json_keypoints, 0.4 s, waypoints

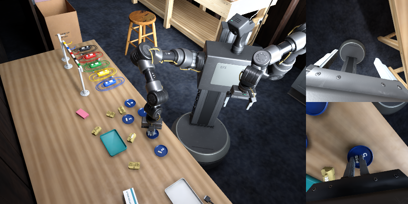R 492 -437 17, 0 0 -100, -8 100 0, 14. L 387 -5 228, 0 0 -100, 0 -100 0, 110. Camera 1206 -396 1046, -68 -4 -73, -13 99 6
{"right": {"points": [491.6, -436.6, 137.2, 492.9, -453.9, 17.2, 490.2, -419.6, 17.1]}, "left": {"points": [387.1, -5.4, 348.3, 387.1, -70.3, 228.3, 386.9, 59.7, 228.4]}}

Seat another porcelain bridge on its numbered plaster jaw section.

{"right": {"points": [491.7, -436.9, 136.8, 492.7, -450.6, 16.8, 490.6, -423.3, 16.7]}, "left": {"points": [387.0, -5.5, 348.3, 387.0, -70.4, 228.3, 386.9, 59.6, 228.3]}}
